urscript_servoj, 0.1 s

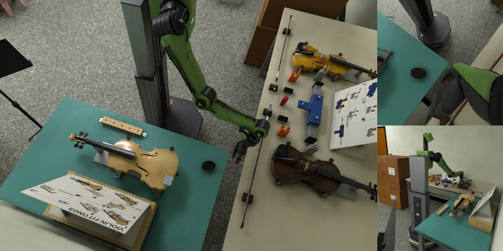R joints 34 22 55 -99 -103, 485 -457 145, -16 -79 -59, -14 61 -78, 47, tips 15 4 124, 15 89 125, 6 43 74, -10 41 66. Torso joints 864. Base. Camera 330 -915 1289, -9 44 -89, 96 26 3
servoj([0.5894, 0.3843, 0.9640, -1.7346, -1.7984])
rq_move(130)
set_thumb([0.015, 0.004, 0.124])
set_index([0.015, 0.089, 0.125])
set_middle([0.006, 0.043, 0.074])
set_ring([-0.010, 0.041, 0.066])
set_torso([0.864])
set_base([0.000, 0.000, 0.0000])

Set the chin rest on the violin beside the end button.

servoj([0.5802, 0.3908, 0.9441, -1.6609, -1.7281])
set_thumb([0.015, 0.005, 0.124])
set_middle([0.007, 0.043, 0.074])
set_base([0.000, 0.000, 0.0004])
